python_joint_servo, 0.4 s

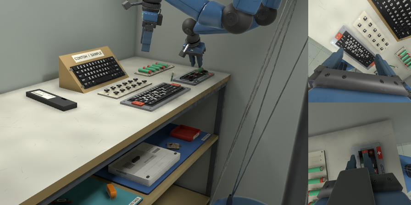R joints 2 3 78 -33 -85 99, 426 -349 53, -7 -53 -84, -99 13 0, 26. L joints -11 9 103 1 -106 -143, 503 132 205, 12 -4 -99, 43 -90 9, 94. Torso joints 845. Base. Camera -15 1369 443, 33 -89 -32, -93 -37 7
right.servo_j([0.040, 0.048, 1.363, -0.568, -1.487, 1.731])
right.gripper.move(0.026)
left.servo_j([-0.187, 0.165, 1.804, 0.017, -1.846, -2.496])
left.gripper.move(0.094)
torso.move(0.845)
base.move(0.000, 0.000, 0.000)

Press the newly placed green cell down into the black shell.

right.servo_j([0.044, 0.078, 1.262, -0.571, -1.425, 1.764])
left.servo_j([-0.191, 0.174, 1.789, 0.016, -1.844, -2.493])
